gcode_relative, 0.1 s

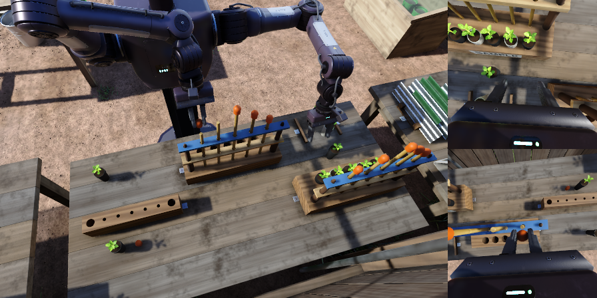R 368 35 1109, 38 0 -93, -1 -100 0, 22. L 430 489 931, 34 0 -94, 0 -100 0, 64. Base. Camera 829 -13 1780, -46 13 -88, 26 97 1

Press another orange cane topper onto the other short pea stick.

T1 G91 G1 X0.0 Y0.0 Z0.0 A0.0 B0.0 C0.0 S0.3
T2 G91 G1 X0.0 Y-0.3 Z0.2
